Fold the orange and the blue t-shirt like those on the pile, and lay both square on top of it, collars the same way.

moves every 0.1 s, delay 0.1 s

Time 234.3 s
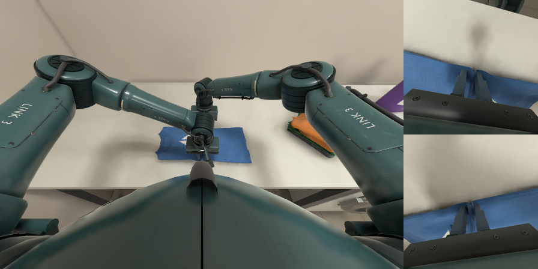C552 R502622355500600491600500499019e556539316 L502624319500600509400500501019e434536314 E500552

L500501500500500500500
hold
R500503499500500499495 L500502500500500500496
hold
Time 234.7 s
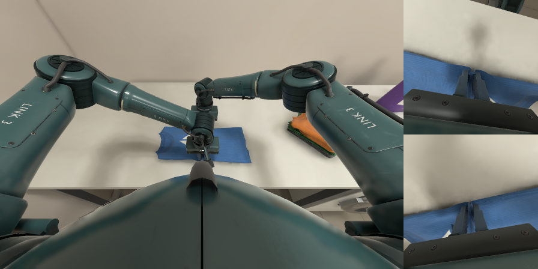C552 R502622355500600491600500499010e556539316 L502624318500600509400500501010e434536314 E500552

hold
hold
R501503500499500500497 L500501500499500500497
L500501500499500500497
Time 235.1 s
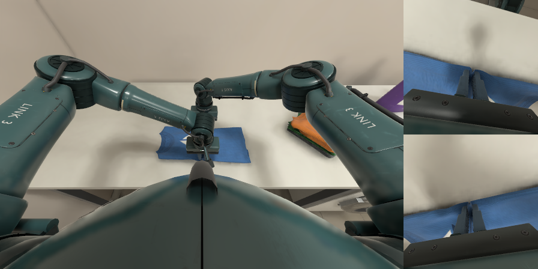C552 R502622355500600491600500499007e556539316 L502624318500600509400500500007e434536314 E500552

R500503499500500500500
hold
hold
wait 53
R500499500 L499498500
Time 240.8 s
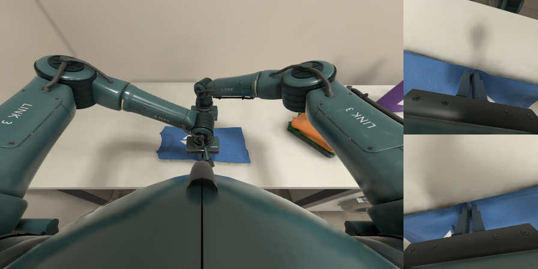C552 R502622355500600491600500499007e556539316 L502624318500600508400500500007e434536314 E500552

R500495500500499500500 L499495500500499500500
R500491500 L500491500
R500489500 L500489499
R500488501 L500488499
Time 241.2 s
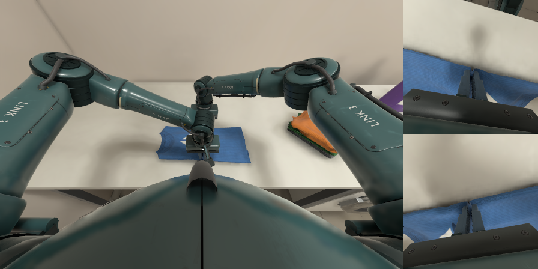C552 R502619355500600491600500500007e556538316 L502621318500600509400500500007e433535314 E500552

R500487501 L500488500
R500487500 L500487500
R500486500 L500486500
R500484501 L500485500
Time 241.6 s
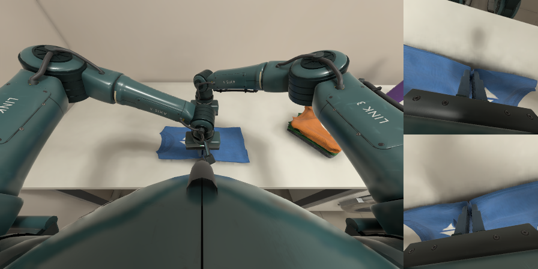C552 R502614355500600491600500500007e557534316 L502616318500600509400500500007e432532314 E500552

R500483501499500500500 L500484500
R500482500 L500481500
R500480500 L500479501
R500478501 L500478501500501500500
